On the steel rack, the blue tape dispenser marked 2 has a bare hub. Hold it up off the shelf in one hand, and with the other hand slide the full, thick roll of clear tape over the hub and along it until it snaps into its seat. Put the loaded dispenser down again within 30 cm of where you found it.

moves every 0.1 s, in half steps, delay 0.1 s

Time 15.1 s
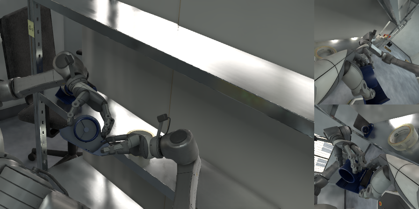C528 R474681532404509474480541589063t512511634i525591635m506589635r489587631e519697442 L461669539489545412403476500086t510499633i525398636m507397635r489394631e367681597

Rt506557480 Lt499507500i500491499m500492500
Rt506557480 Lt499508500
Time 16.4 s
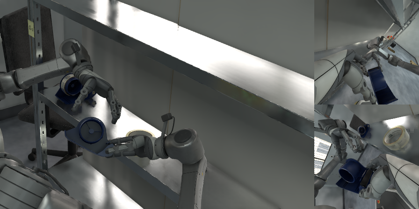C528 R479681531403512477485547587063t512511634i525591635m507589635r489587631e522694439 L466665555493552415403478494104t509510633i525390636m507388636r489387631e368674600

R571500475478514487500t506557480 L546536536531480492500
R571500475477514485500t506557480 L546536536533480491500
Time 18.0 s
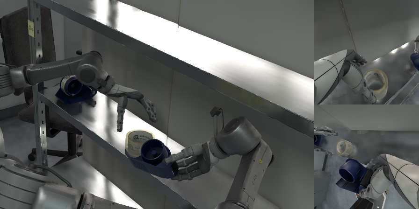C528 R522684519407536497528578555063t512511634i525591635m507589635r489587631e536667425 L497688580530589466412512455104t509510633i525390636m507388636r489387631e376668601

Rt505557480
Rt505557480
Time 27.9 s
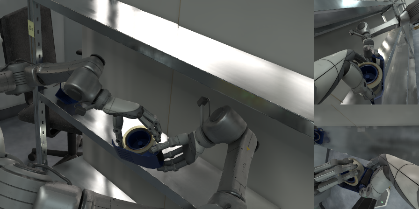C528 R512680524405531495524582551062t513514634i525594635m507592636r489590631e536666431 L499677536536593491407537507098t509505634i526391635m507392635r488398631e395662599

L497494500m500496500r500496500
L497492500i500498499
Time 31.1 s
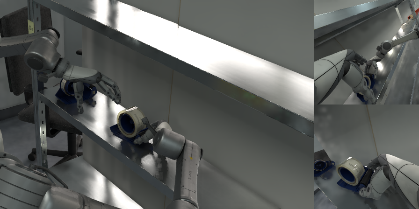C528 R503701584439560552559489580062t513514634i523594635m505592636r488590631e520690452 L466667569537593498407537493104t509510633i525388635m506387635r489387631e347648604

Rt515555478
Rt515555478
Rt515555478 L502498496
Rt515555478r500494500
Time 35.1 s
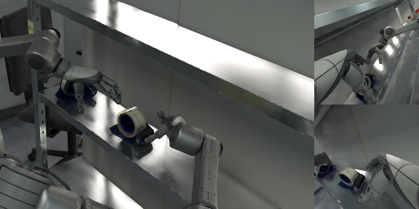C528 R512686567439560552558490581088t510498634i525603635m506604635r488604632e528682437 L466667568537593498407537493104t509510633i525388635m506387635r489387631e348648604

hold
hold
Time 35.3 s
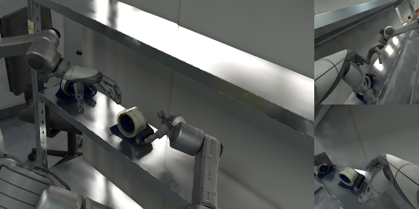C528 R513686567439560551558490581088t510498634i525603635m506604635r488604632e528682437 L466667568537593498407537493104t509510633i525388635m506387635r489387631e348648604

hold
hold
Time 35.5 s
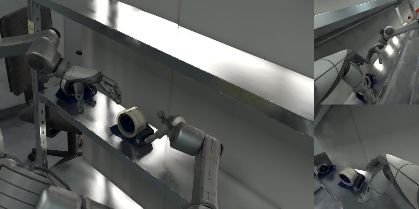C528 R513686567439560551558490581088t510498634i525603635m506604635r488604632e528682437 L466667568537593498407537493104t509510633i525388635m506387635r489387631e348648604

hold
hold
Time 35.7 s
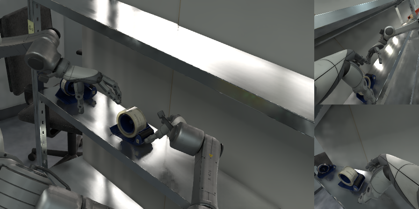C528 R513686567439560551558490581088t510498634i525603635m506604635r488604632e528682437 L466667568537593498407537493104t509510633i525388635m506387635r489387631e348648604

done
